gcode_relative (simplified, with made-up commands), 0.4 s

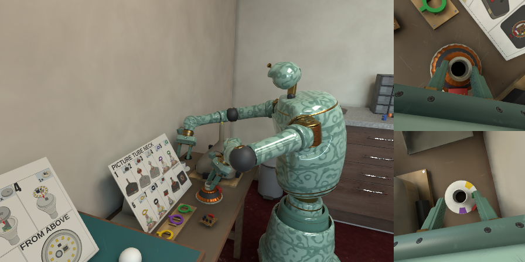R 673 -113 75, 14 50 -86, 96 -27 0, 54. L 494 176 66, 47 21 -86, 41 -91 0, 41. Base. Camera 431 1243 665, 11 -95 -30, -99 -12 0

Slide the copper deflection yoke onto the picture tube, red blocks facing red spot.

T2 G91 G1 X-0.1 Y-0.1 Z12.3 A0.0 B0.3 C-0.5 S1.1
